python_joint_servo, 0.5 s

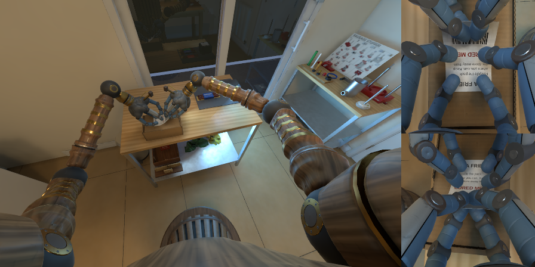R joints 25 68 -83 77 105 -66 80, 726 113 130, -16 69 -70, 74 -39 -55, 2, tips 0 -9 179, 11 1 179, 0 12 179, -12 1 179. L joints 48 48 -61 94 74 -94 82, 723 175 116, 5 -57 -82, -66 -64 40, 43, tips 0 33 179, 33 0 179, 1 -30 178, -31 1 178. Torso joints 321. Base. Camera 110 -8 756, 58 -8 -81, -13 -99 0
right.servo_j([0.434, 1.186, -1.447, 1.350, 1.831, -1.143, 1.403])
right.gripper.move(0.002)
right.move_thumb(0.000, -0.009, 0.179)
right.move_index(0.011, 0.001, 0.179)
right.move_middle(0.000, 0.012, 0.179)
right.move_ring(-0.012, 0.001, 0.179)
left.servo_j([0.833, 0.830, -1.064, 1.640, 1.298, -1.641, 1.430])
left.gripper.move(0.043)
left.move_thumb(0.000, 0.033, 0.179)
left.move_index(0.033, 0.000, 0.179)
left.move_middle(0.001, -0.030, 0.178)
left.move_ring(-0.031, 0.001, 0.178)
torso.move(0.321)
base.move(0.000, 0.000, 0.000)

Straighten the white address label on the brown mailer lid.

right.servo_j([0.442, 1.161, -1.431, 1.346, 1.845, -1.137, 1.374])
right.gripper.move(0.005)
right.move_thumb(0.000, -0.011, 0.179)
right.move_index(0.014, 0.001, 0.179)
right.move_middle(0.000, 0.014, 0.178)
right.move_ring(-0.013, 0.001, 0.179)
left.servo_j([0.832, 0.825, -1.065, 1.633, 1.298, -1.639, 1.424])
left.gripper.move(0.053)
left.move_thumb(0.000, 0.032, 0.178)
left.move_middle(-0.004, -0.039, 0.181)
left.move_ring(-0.035, -0.001, 0.180)
